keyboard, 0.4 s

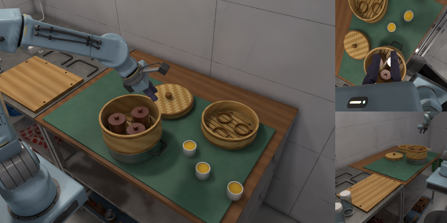R -57 557 673, 50 86 8, 5 6 -100, 25. Camera 865, -2 68 73, 100 3 0

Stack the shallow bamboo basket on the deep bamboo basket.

> d56 f10 w38 q10 l5
